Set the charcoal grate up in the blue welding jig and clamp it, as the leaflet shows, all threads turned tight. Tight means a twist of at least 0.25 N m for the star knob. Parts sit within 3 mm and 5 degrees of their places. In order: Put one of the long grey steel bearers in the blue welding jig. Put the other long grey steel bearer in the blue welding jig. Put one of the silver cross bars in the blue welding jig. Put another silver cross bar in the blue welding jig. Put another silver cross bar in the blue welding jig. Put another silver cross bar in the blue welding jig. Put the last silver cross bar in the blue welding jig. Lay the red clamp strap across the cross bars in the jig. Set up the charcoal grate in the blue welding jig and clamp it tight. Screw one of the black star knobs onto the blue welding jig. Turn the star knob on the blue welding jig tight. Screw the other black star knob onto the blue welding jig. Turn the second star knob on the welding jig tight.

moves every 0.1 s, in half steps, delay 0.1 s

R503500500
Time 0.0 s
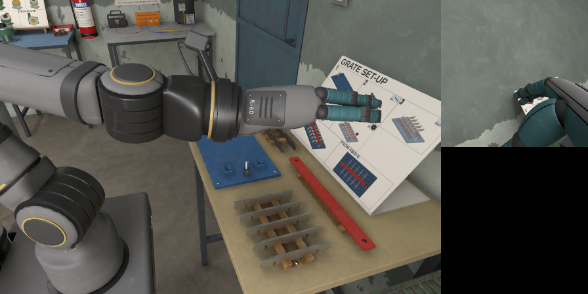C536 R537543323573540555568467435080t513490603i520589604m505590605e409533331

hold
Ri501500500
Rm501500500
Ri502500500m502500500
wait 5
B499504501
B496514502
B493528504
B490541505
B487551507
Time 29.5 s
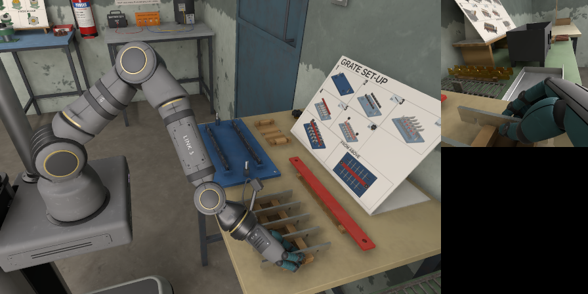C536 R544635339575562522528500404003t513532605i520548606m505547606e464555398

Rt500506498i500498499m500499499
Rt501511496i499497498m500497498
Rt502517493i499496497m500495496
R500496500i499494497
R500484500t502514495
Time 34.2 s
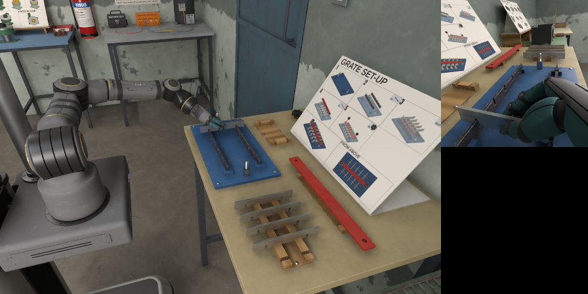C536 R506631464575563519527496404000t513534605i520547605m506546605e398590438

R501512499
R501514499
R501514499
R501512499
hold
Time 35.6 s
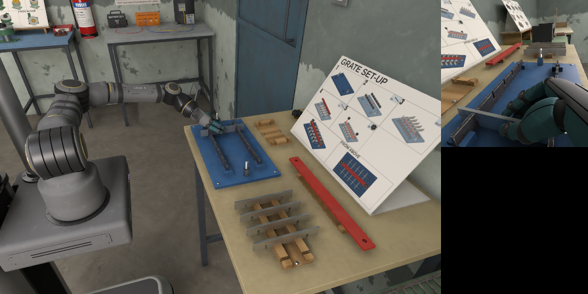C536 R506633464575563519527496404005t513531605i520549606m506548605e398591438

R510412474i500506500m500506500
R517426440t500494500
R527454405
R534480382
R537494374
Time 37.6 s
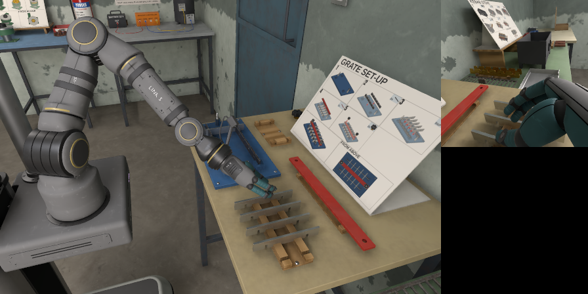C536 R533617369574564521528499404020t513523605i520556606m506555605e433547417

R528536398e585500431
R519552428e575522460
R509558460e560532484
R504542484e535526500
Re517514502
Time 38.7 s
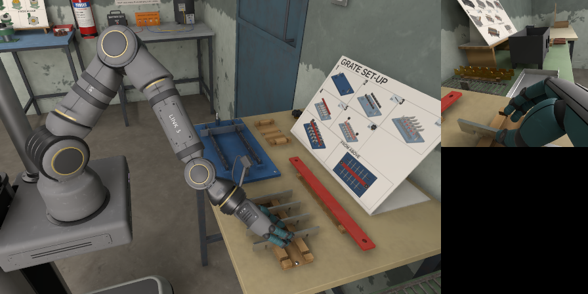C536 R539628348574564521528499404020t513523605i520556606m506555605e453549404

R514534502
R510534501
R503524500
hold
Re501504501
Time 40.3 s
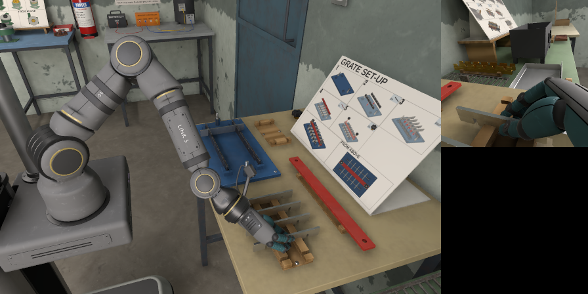C536 R541635349574564521528499404002t512531606i521546606m505546606e458555406

Rt502518493i498495497m500495496
Rt502516494i498494498
R500496500
R500484497i499493498
R500468497
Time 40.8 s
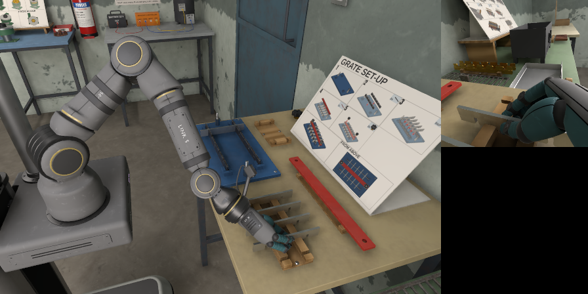C536 R541635349574564521528500404000t513533605i520546606m506546605e458555406

R500446497e470462486
R500430503e457454485
R496420516e443452491
R490422534e432458506
R479444568e427478539
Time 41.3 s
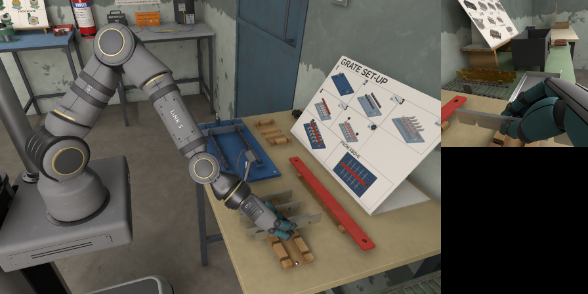C536 R541623350574564521528500404000t512533605i521546606m506546605e451547404

R469470599e423504570
R463490621e418528590
R462496628
R464500629
R464500629
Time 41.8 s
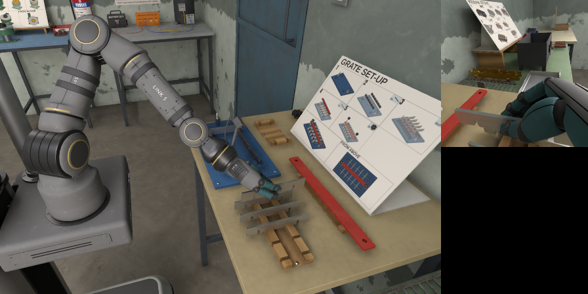C536 R534616371574564521528500404000t512533605i521546606m506546605e432547418

R463500626
R463500626
R463500626500502500500
R462500628
R463500626e429558519
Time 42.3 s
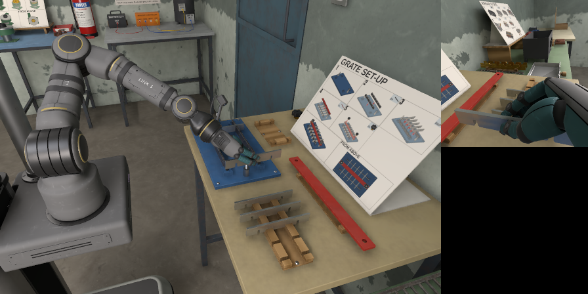C536 R526616400574564521527499404000t512533605i521546606m506546605e411560431

R463500626497500500500e441550511
R463500626e452548508
R463500626e464546507
R463500623e478540507
R464504619t503514495e486534506
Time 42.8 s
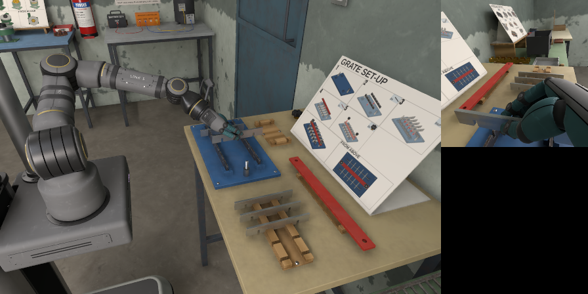C536 R517616429575564519526498404000t512533605i521546606m506546605e397573435

R469524605
R476546583
R486562554
R493562529
R499542510
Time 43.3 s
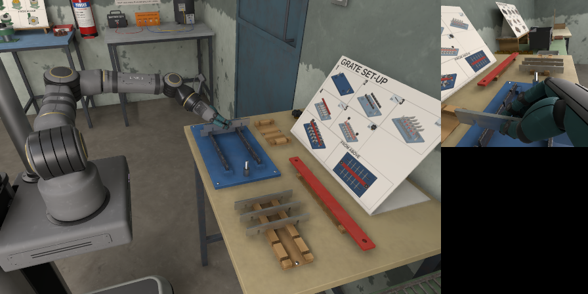C536 R510623452575564519526498404000t513533605i521546606m506546605e396582437

R499520501
hold
hold
R501498499
R501500499500502500500
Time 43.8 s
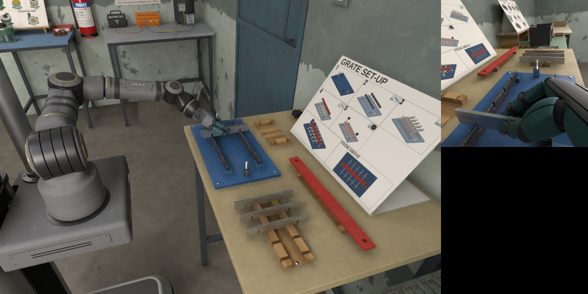C536 R509628453574564519527498404000t513533605i521546606m506546605e396585437

R503506500503506500500
R503512500504510498500
R503512500
R501506499t504515494i498493497
hold
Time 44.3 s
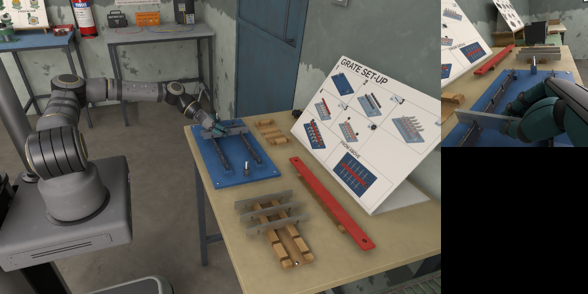C536 R510630453576563517522499402000t513533605i521546606m506546605e397587438

hold
R501502499501502499500
R500506500
R500510500501502499500
R501512499
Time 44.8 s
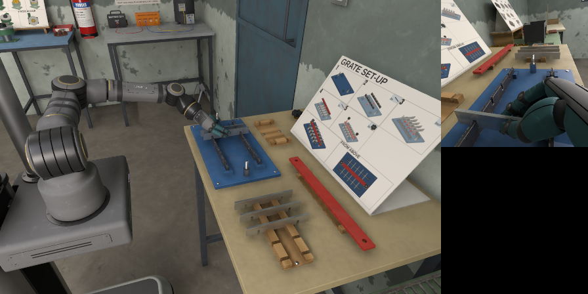C536 R510631454576562516521500402000t513534605i520546606m506546605e397588438

R500514497
R500516497
R501512499
hold
hold
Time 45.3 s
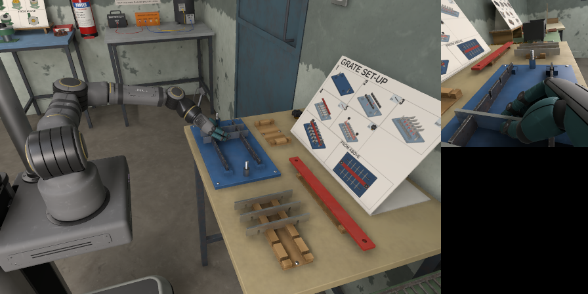C536 R510634454577562516521500402000t513534605i520546606m506547605e398590438

hold
Rt502507498i499496499m499497499
R501498499t499500500i500499500m500499500
Rt500499500i500501500m500501500
R501494499t500499500i500502500m500502500
R501476499t501499500i500503500m500503500
R501452496t501498500i500503500m500503500
R505424486t500492500i500508500m500508500
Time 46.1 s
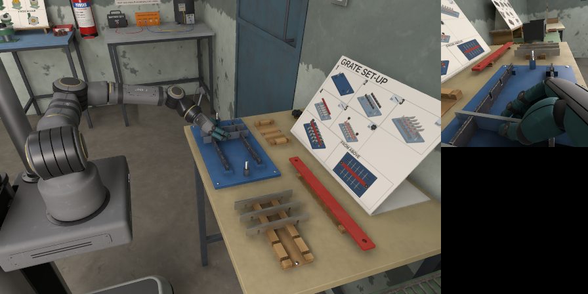C536 R510633454577562516521500402005t513531605i520548606m506549605e397589438

R510412471m500506500
R520428437
R529458402499498501500
R535484378m499500500
R536494371500496500500
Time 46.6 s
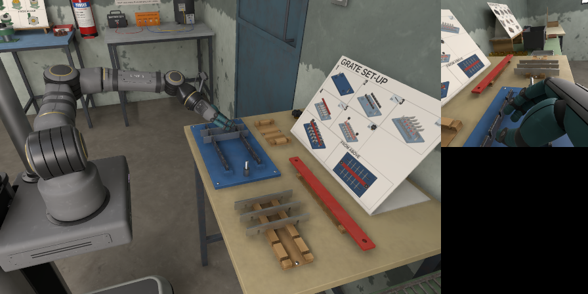C536 R512618444576563517521500402019t513524605i520556606m506556605e396579436

R535498370
R535500370499498501500
R538500369499498501500
R538500369
R538498369500498500500
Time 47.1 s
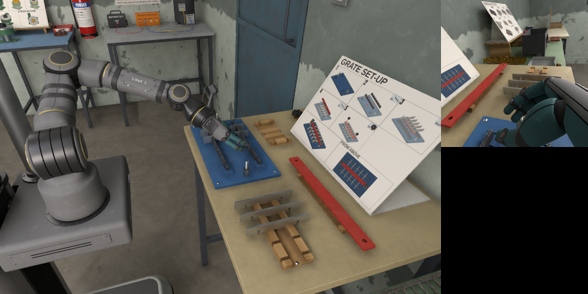C536 R521617415575563518524500403020t513523605i520556606m505556605e402569434

R535498370499498501500
R536500368500496503500
R536500368
R538500369
R535502372500498500500
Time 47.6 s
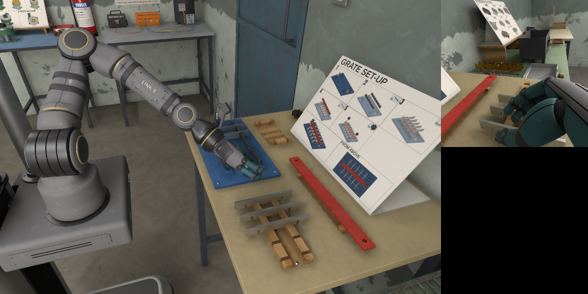C536 R529617385574565520526500404020t513523605i520556606m505556605e421554426

R533518381e596462425
R528536395500498500500e595484435
R521552427500498500500e580510462
R511558458
R505542483
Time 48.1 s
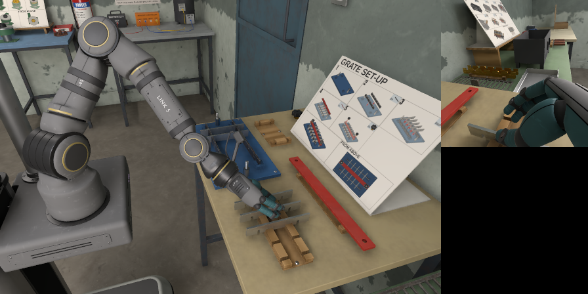C536 R536623360573565521528500404020t513523605i520556606m505556605e443547411

R501522496
hold
hold
hold
R507512501
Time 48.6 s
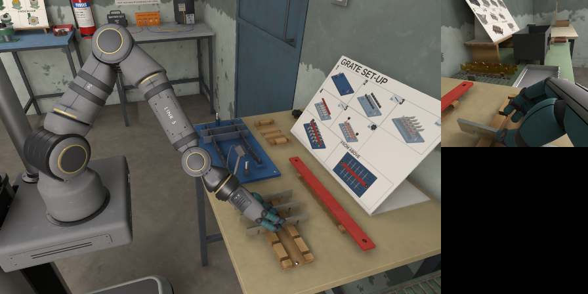C536 R536628358573565522528500404020t513523605i520556606m505556605e447550411

R513526504
R514536505
R510534504
R504522501
hold
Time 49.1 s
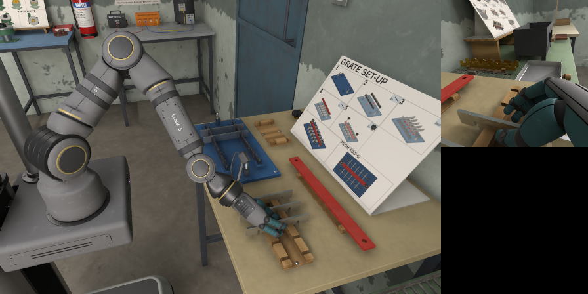C536 R538634359573565521528500404020t513523605i520556606m505556605e451554413

hold
R500500497
hold
Rt500505500i500495500m500497500
Rt500507500i500493500m500495500
R500502500i499493500m500495500
Rt500507499i499492499m500494499
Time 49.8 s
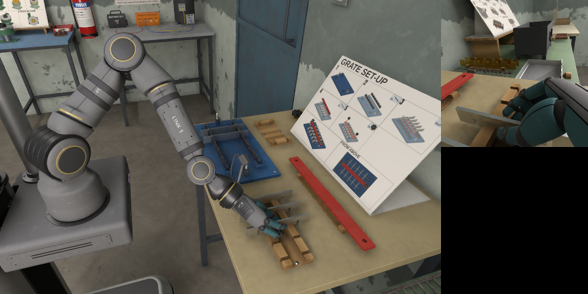C536 R538635359573565521528500404011t513528605i521551606m505552606e452555413

Rt500506499i500493499m500494499
Rt500506500i500493500m500495500
Rt500501500i500499500m500496501
Rt500503499i499498499m501500500
Rt500508497i499496498m500498498
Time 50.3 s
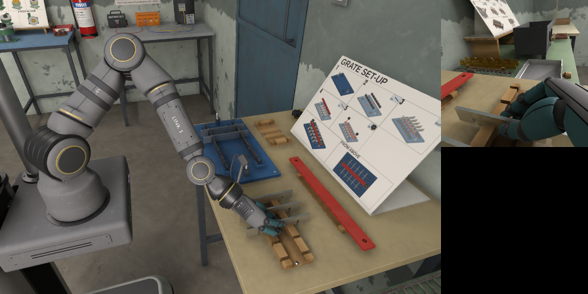C536 R538635359573565521528500404002t513531606i521546606m505546606e452555413

Rt501513495i498494498m500496497
Rt501515494i498492497m499495497
Rt501514495
R501496499m499494497
R501486499
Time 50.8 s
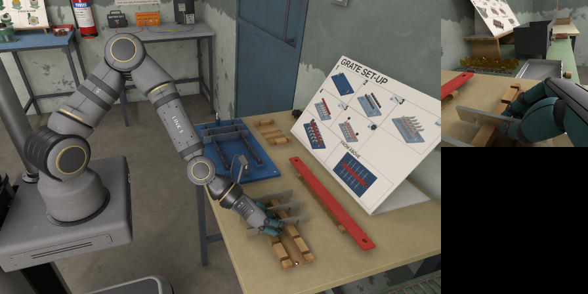C536 R538635359573565521528500404000t513533605i520545606m505546605e452555413

R501472499
R501452499
R499436501
R496424507
R492424520
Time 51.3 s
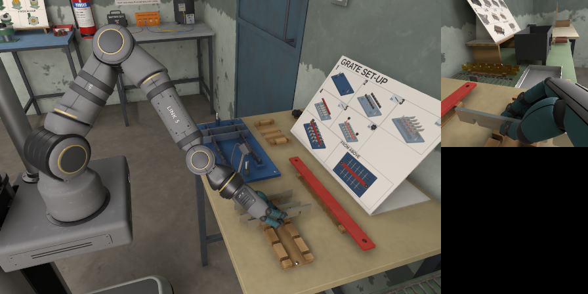C536 R538626359573565521528500404000t512533605i520545606m505546605e448550411

R485442552
R476462583
R470482608500502500500
R466492615
R466498618
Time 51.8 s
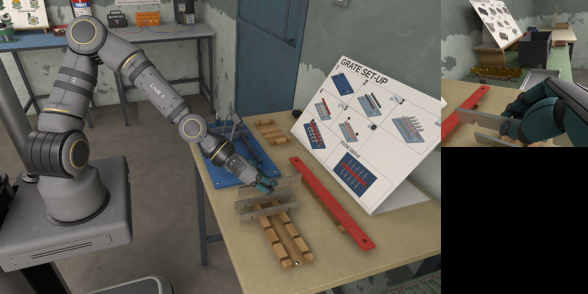C536 R533616375573565521528500404000t512533605i520545606m505546605e432547417

R464500619
R464500619499502499500e413560551
R464500619e418560539
R466500618
R466500618
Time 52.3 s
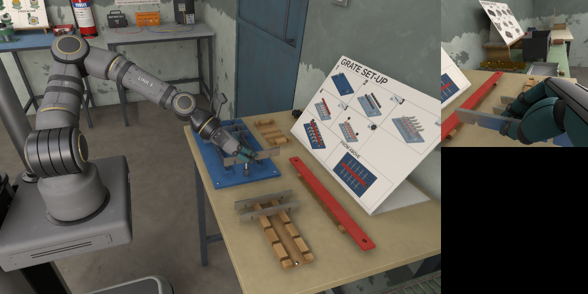C536 R525616402574564519526499403000t512533605i520545606m505546605e411560431

R466500618
R467500616500502500500
R466502615
R467508611
R472526593
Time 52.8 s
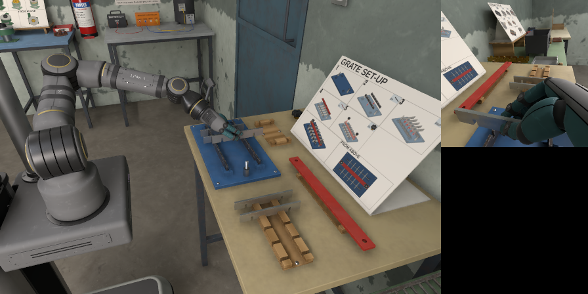C536 R517616429574564518525499403000t512533605i520545606m505546605e398572435

R479546573
R489560544
R494560524
R499542507
hold
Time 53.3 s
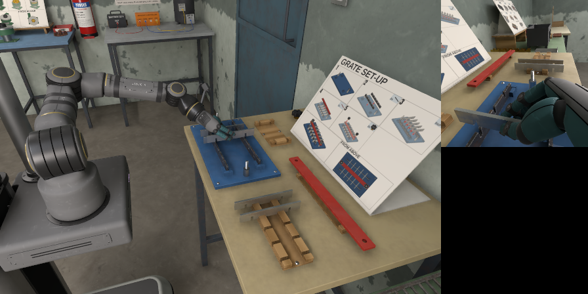C536 R513627442574564518525499403000t512533605i520545606m505546605e396582437

hold
hold
R499502499504502501500t503514495
R499508499507502501500
R499512499507502501500
R501512499507502501500
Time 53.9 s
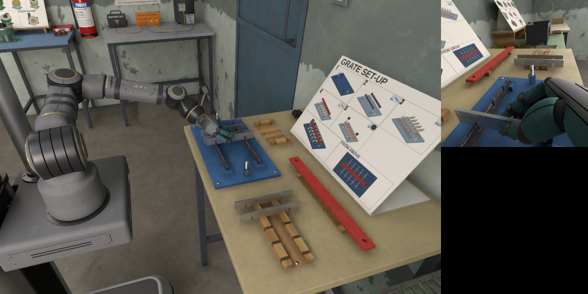C536 R513629442574564519524501403000t513532605i520545606m505546605e397583437

R501512499
R501514499
R501518499
R501518499
R500514497
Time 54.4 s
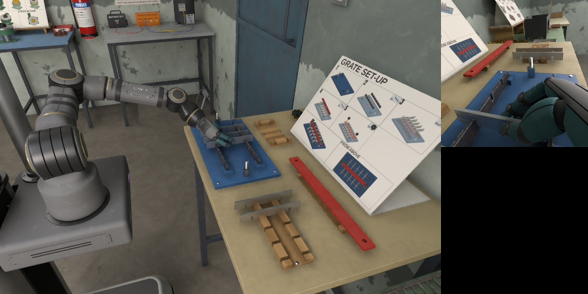C536 R513632443574564521524504403000t513532605i520545606m505546605e397584437

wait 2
R501500499
hold
Rt501511496i499495498m500496498
R501498499t500504499i500498499m500499499
Rt500499500i500501500m500501500
Rt500499500i500501500m500501500
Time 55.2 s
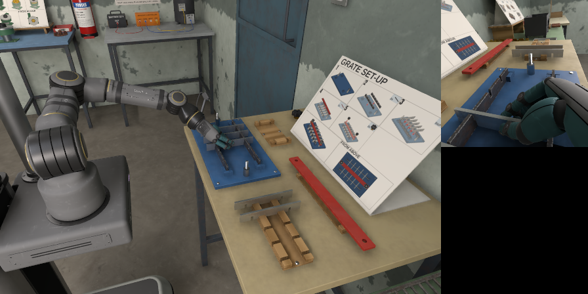C536 R512634442574564521524504403001t513532605i521545606m505546605e397585438

R501494499t500498500i500502500m500502500
R501478499t500498500i500503500m500502500
R503458497t501494500i499507500m500506500
R504432493t500493500i499509500m500508501
R506418481i500507500m500506501
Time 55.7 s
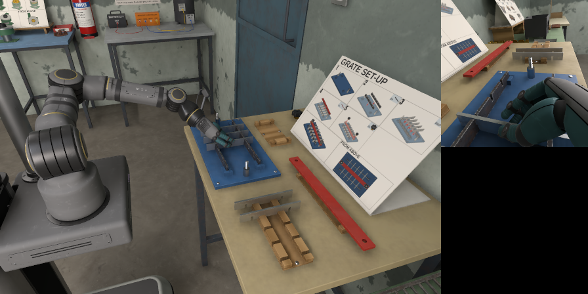C536 R513631442574564521524504403008t513528605i520549606m505550605e397583437

R515428448m500503500
R524452417497498500500i500501500
R532476391
R534490382497498500500
R534498379
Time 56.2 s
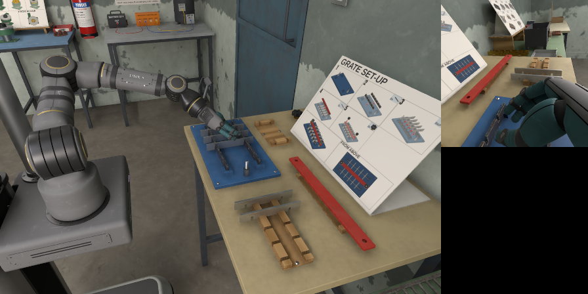C536 R516617430574564521525503403020t513523605i520556606m505555605e398572434

R534500379497498500500
R533500381
R533500381497498500500
R533500381
R534500379499498501500
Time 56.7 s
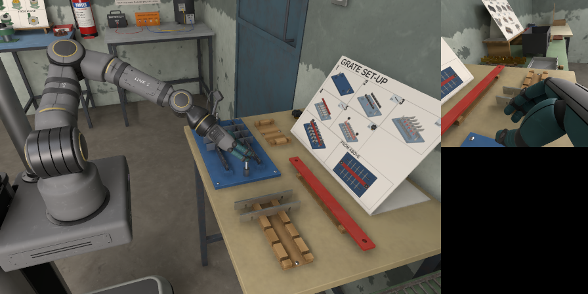C536 R524617403573565521526502403020t513523605i520556606m505555605e409561432

R534500379499498501500
R534504382
R531520395497498500500
R524540411e585488461
R517554440e573510482
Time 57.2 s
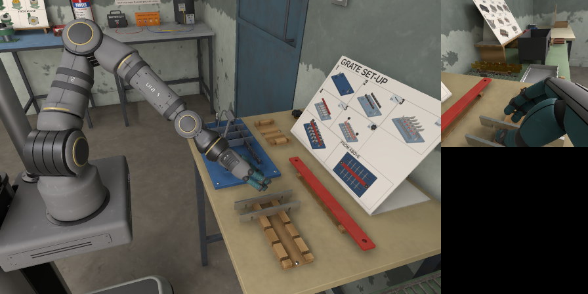C536 R531618376572566521528501404020t513523605i520556606m505555605e429548420

R510554466
R505538486
hold
hold
hold
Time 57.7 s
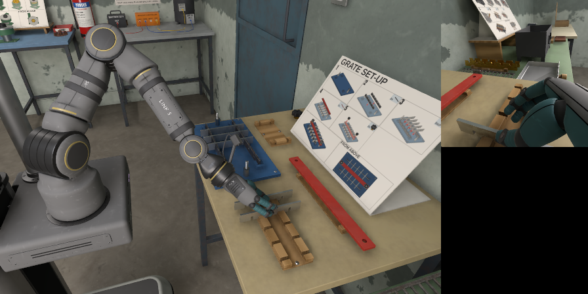C536 R534628368572566521528500404020t513523605i520556606m505555605e440551418

R506512503
R513526504
R513536504
R509534502
R504524501
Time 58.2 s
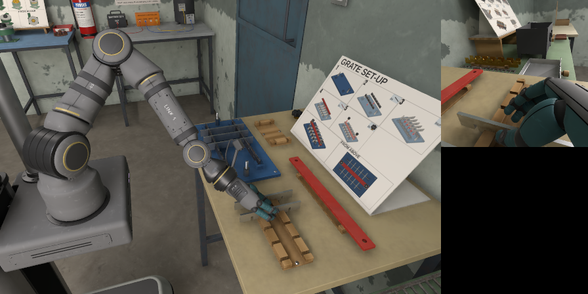C536 R535633369572566521528500404020t513523605i520556606m505555605e443554420

hold
R501502499
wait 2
Rt500507499i500494499m500495500
R501502499
Ri500495500
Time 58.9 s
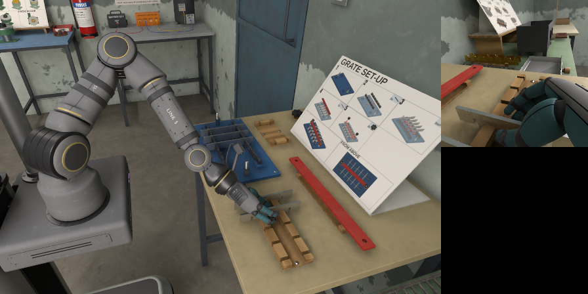C536 R535635369572566521528500404018t513524605i520555605m505555605e445556420

Rt500504500i500496500m500495500
Rt500503500i500496500m500495500
Rt500503500i500495500m500495500
Rt500504500i500496500m500495500
Rt500499500i500495500m500495500
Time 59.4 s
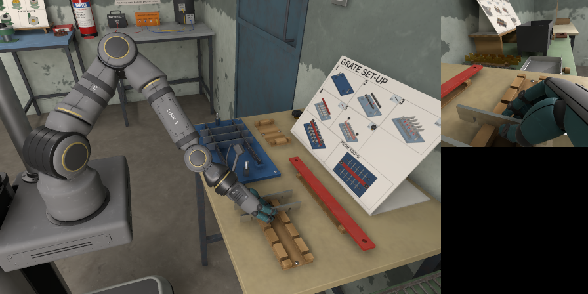C536 R536635369572566521528500404004t513531604i520547605m505547605e445557421

Rt500502499i500499499m500499499
Rt501508497i499498499m500498498
Rt501514495i499497498m500497497
R500498500t502514495i499495498m500495497
R500486500
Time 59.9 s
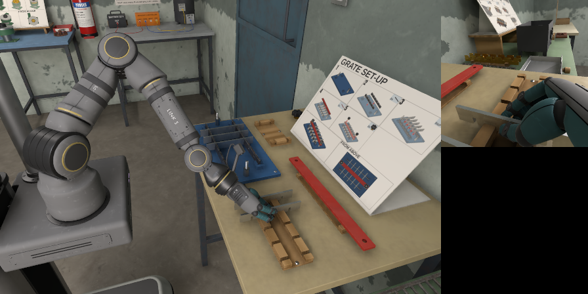C536 R536635369572566521528500404001t513532604i520546605m505545605e445557421

R500472500i498494498
R500450497
R500434500
R496424507
R493424523
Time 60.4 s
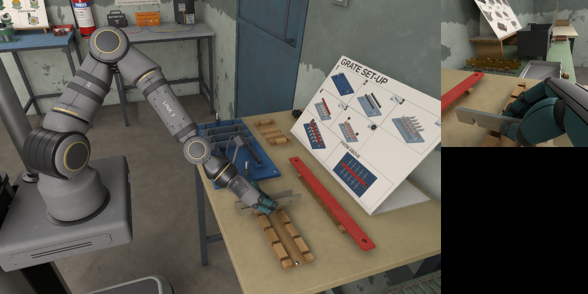C536 R535627369572566521528500404000t513532604i519545605m506545605e441551418

R483442555
R476464586501502499500
R468484609
R466492618
R464498619500502500500
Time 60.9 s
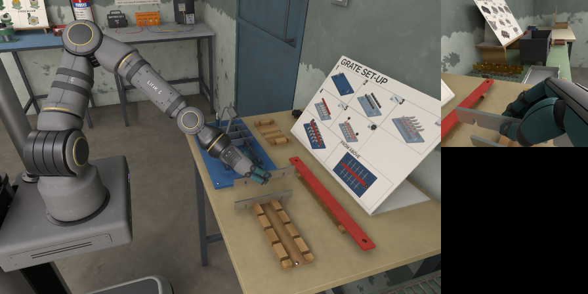C536 R531616383572566521527500404000t513532604i519545605m506545605e424551424

R464500619e418560539
R466500618500502500500e426556527
R466500618500502500500e434552519
R464502616e444550514
R466508612500502500500
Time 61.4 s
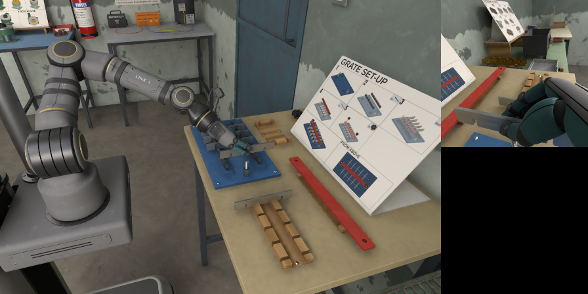C536 R523616410573566519526500403000t513532604i519545605m506545605e405565433

R470526595
R479548573
R489562544
R495560523501500501500
R497540506
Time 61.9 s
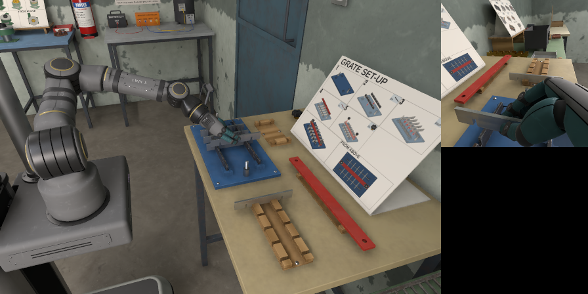C536 R516623431573565518525500403000t513532604i519545605m506545605e399576436

R499518501
hold
R501500499
hold
hold
R501504499496500499500
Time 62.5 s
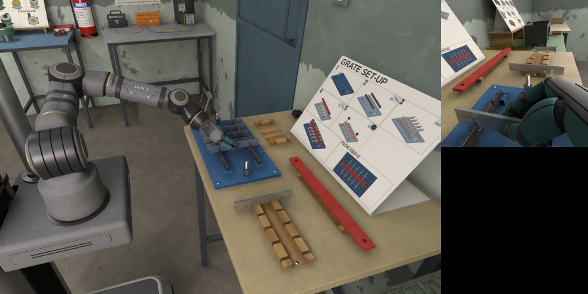C536 R516628432573566519525500403000t513532604i519545605m506545605e399579437

R500508500493502496500
R500512500490502496500t501511496m499494497
R500512500493502496500
R501512499
R501514499
